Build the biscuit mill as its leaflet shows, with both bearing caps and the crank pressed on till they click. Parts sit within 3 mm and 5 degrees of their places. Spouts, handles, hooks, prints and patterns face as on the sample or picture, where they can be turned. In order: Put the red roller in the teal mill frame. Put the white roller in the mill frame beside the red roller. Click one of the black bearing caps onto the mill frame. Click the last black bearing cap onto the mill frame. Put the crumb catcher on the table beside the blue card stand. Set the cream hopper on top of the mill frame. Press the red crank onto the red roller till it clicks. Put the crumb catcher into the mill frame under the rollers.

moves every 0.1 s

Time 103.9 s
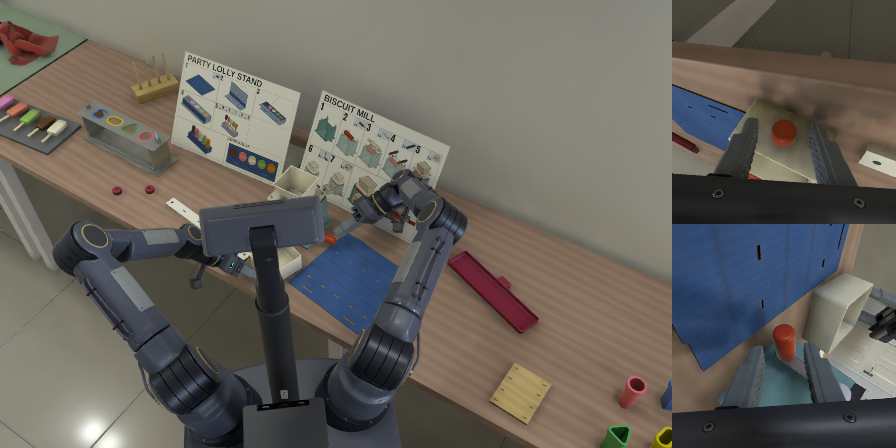C549 R498856553421556476464426444034e557785499 L443861523565575513441538571043e368766468

hold
hold
L499499499500500500460
L500499499500500500460
L500499499500500500460
hold
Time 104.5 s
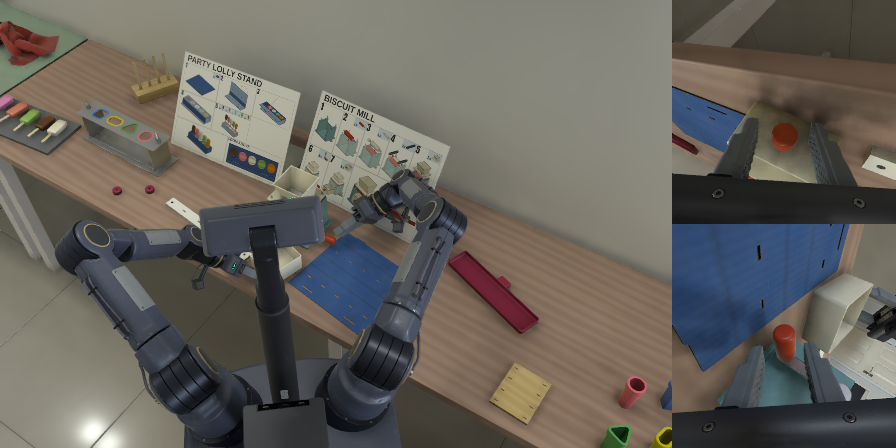C549 R498856553421556476464426444034e557785499 L444862523565575513441538571039e368767468

hold
L500499499500500500468
hold
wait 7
R499499499
hold
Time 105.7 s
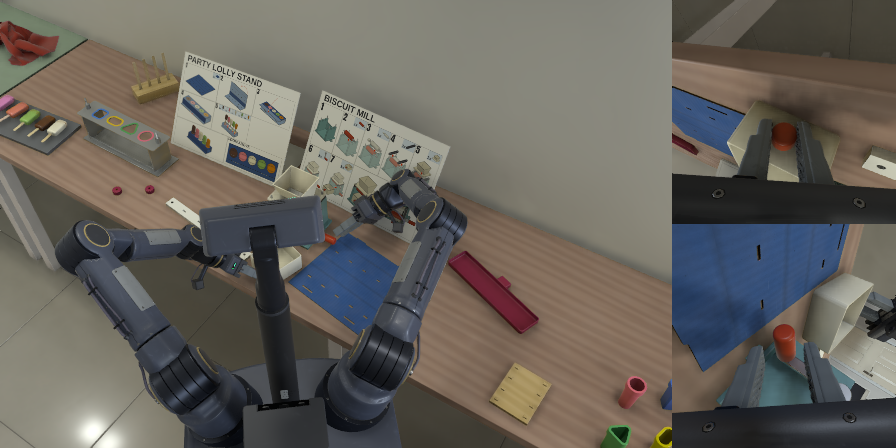C549 R498856553421556476464426444034e557785499 L444862523565575513441538571020e368767468

hold
hold
R500488499500500498500 L499490500
R501474499501500496500 L498480498500499500500
R503460495503500492500 L493474491501496500500
R507454489504500489500 L488475485501491499500
